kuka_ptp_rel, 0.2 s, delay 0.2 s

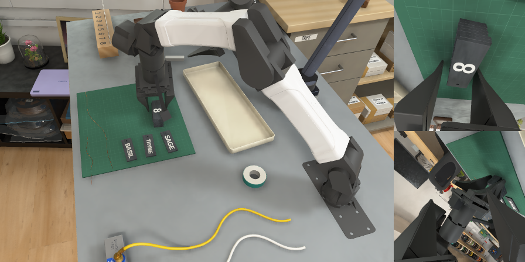R joints 62 -33 147 19 138 -30, 289 -169 133, 88 9 -46, -45 39 -80, 75. L joints 47 50 57 62 77 -50, 392 -65 13, -4 -30 -95, 99 -14 0, 44. Camera 476 586 640, -20 -64 -74, -96 28 1

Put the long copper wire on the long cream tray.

R: PTP_REL {A1 0.03, A2 0.00, A3 0.00, A4 0.01, A5 0.10, A6 -0.06}
R: GRIP(52.0)
L: PTP_REL {A1 0.09, A2 0.00, A3 0.01, A4 -0.30, A5 0.21, A6 0.02}
L: GRIP(14.8)
